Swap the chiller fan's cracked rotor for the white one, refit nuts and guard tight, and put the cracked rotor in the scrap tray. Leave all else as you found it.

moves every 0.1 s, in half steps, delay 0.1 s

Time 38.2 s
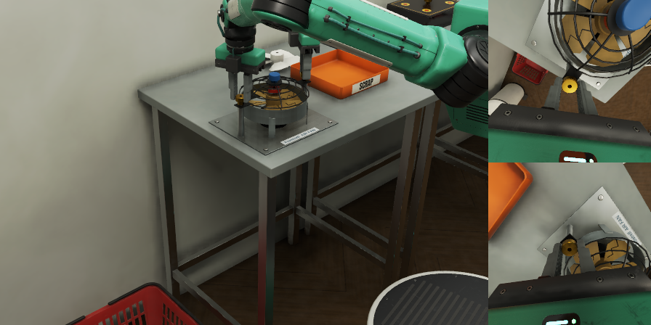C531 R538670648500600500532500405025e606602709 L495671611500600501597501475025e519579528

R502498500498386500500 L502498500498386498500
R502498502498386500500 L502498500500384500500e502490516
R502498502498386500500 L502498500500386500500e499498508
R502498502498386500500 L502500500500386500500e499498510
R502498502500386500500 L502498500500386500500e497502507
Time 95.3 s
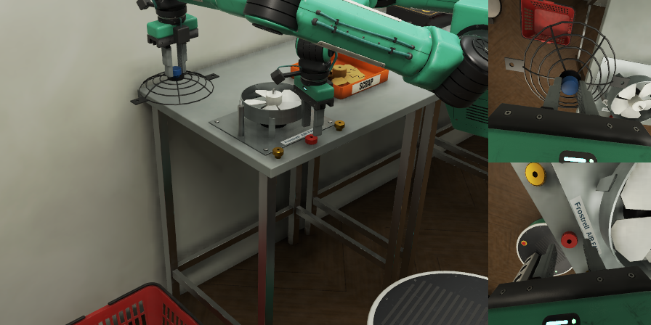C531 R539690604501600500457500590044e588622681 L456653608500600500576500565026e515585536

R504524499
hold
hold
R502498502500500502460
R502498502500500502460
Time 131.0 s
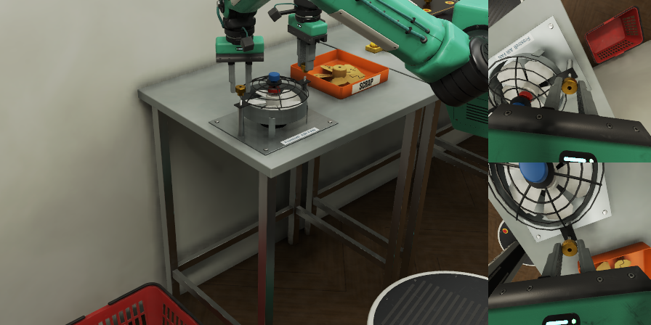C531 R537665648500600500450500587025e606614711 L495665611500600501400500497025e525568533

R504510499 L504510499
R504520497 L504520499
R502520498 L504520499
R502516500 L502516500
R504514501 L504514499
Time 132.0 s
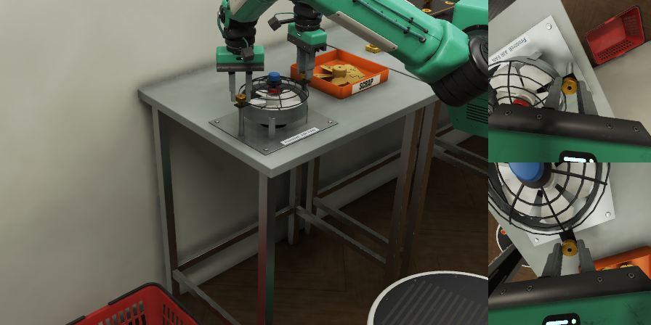C531 R538670648500600500461500592025e606616711 L495671611500600500400500509025e523571534

R502502500500612500500 L502502500500612500500
R502502500500614500500 L502502500500612500500
R502502500500614500500 L502500500500614500500
R502502500500614500500 L504500499502614500500
R502502500500614500500 L504500499502614500500
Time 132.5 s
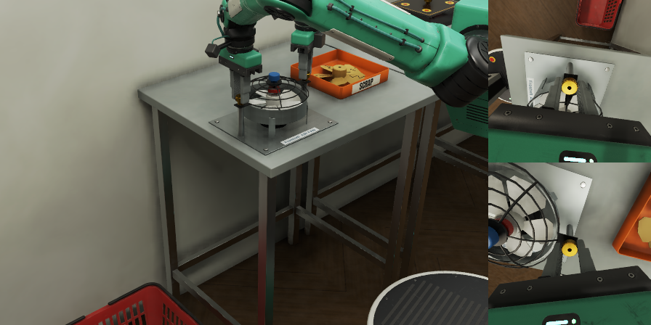C531 R538670648500600500558500581025e606614711 L495671611500600500456500590025e519578529

R502502500500614500500 L504500499500614500500
R502502500500614500500 L504500499500614500500e486532490
R502502500500616500500 L504500497502614500500
R502502500500616500500 L504500497502614500500
R502500500500614500500 L504498497500614500500
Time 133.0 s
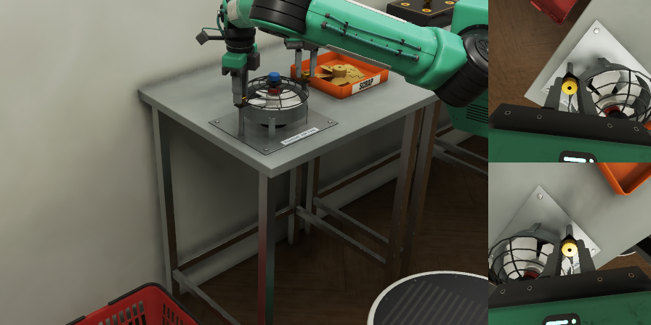C531 R538670648500600500600500491025e606612711 L495672611500600500555500584025e517585526

R502500500500614498500 L502498498500614500500
R502500500500614498500 L502498498500614500500
R502500500500614500500e499486496 L501498496500614500500e499502504
R502500500500614500500 L501498496500614500500
R500500500500616500500 L501498496500614500500
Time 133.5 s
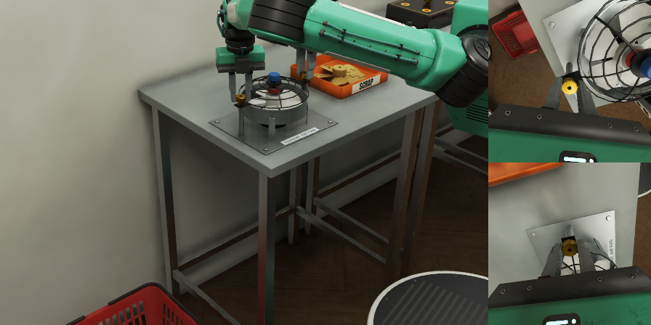C531 R538670648500600500543500410025e606609710 L495672611500600501600500495025e516587525

R500500500500614500500 L501498496500612500500e499498506
R500500500500614500500 L501498496500614500500
R500500502500614500500 L499498496500614502500
R500500502500614500500 L499498496500614502500e501496506
R500500502500612500500 L499498496500614502500
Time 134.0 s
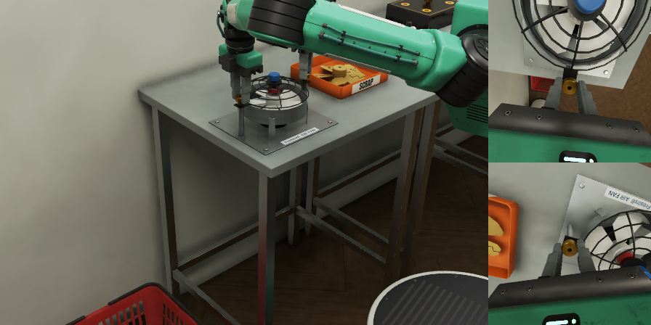C531 R538670648500600500444500417025e606606710 L495672611501600501547500411025e516587525

R500500502500612500500 L499498496500612502500
R500500502502614500500 L499498496500612502500e501496504
R500500502502614500500 L499498496500614502500
R502500502500614500500 L500496498500614502500
R502500502500614500500e499480492 L500496498500614500500
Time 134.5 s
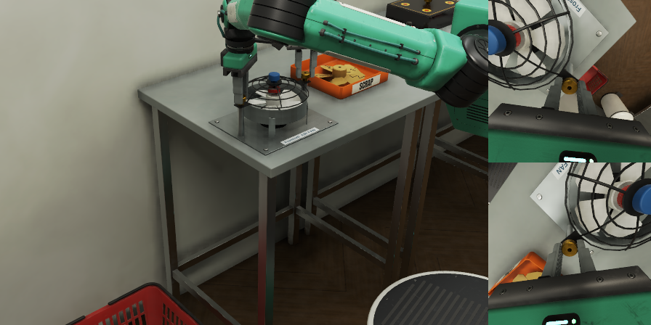C531 R538670648500600500400500506025e607602709 L495672611500600500448500415025e516588525

R502498502500606500500 L500496498502606500500
R502498502500568500500 L500496498502568500500
R502500502500526498510 L500496498500526500510
R502500502500504498508 L500496498500504500508
hold
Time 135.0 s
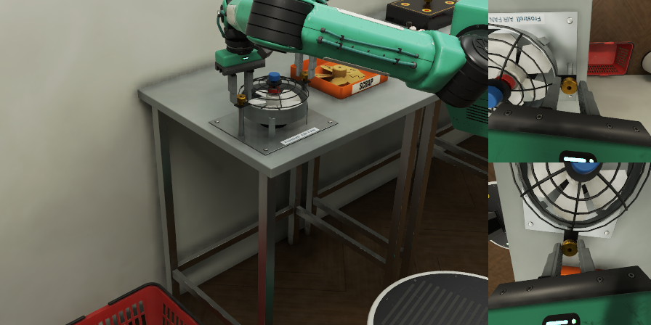C531 R537671648500600500416500554033e607599708 L495672611500600500413500451033e515590524

hold
hold
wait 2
R502498500500454502500 L502498500500454500500
R502498500500408502500 L502498502500408500500
R504498501500388500500 L504498501498388500500
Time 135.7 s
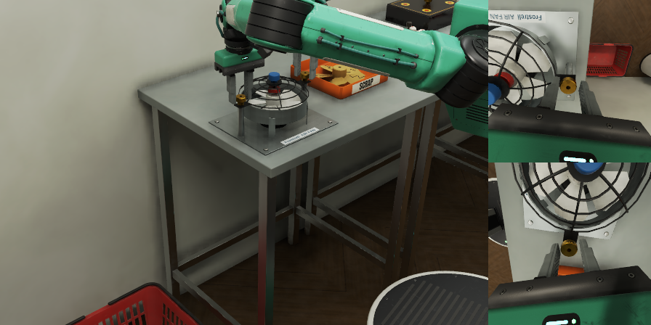C531 R537671648500600500406500534033e607600708 L495672611501600500426501433033e516588524

R504498501500386500500 L504498501498386502500
R502498502500386500500 L504498501500386502500
R502498500500386500500 L504498499500386500500
R502498500500386500500 L502498500500386500500e504486514
R504498499498384500500 L502496502498386500500
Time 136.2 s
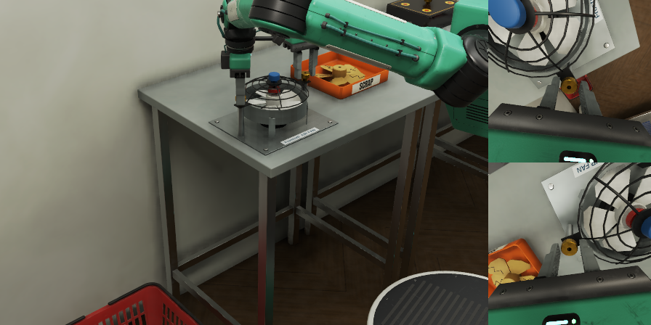C531 R537671648500600500423501436033e606605709 L495672611500600500521500402033e517582527

R504498499498386500500e498514502 L504498501498386500500
R502498502500386502500 L504498499500386500500
R502498500500386502500 L504498499500386500500
R504498499498386500500 L502498500500386500500
R504498499498386500500 L502498502500386500500e504490516
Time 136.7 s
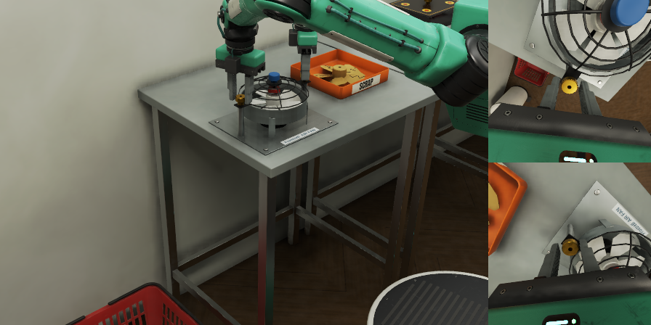C531 R537671648500600500507500400033e606608710 L495672611500600500591500459033e519577530

R502498502500386500500 L504496501500386500500e499500508
R502498500500386500500 L504498499498386500500e497506505
R502498498500386500500 L502498500498386500500e497504507
R504500499500386500500 L502498500500386500500e497506505
R504498501498386500500 L502496502500386500500e499500504
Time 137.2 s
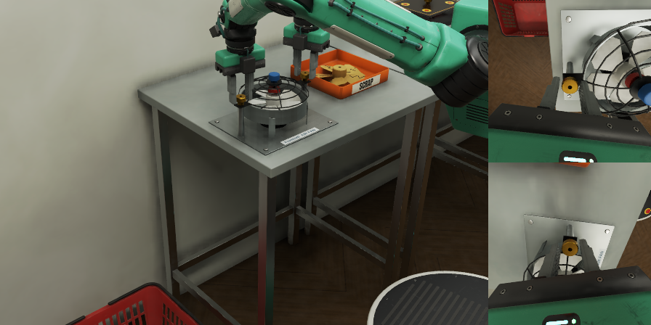C531 R537671648500600500594500466033e606612710 L495672611500600500575500567033e520575531

R504498501498386500500 L504498499500386500500e496506503
R502498502500386502500 L504498499500386500500e497504505
R502498500500386502500 L504498499500386500500e496506503
R502498500500392500500 L502496502500394500500e497506505
R504500499500432500500 L502498502500432500500
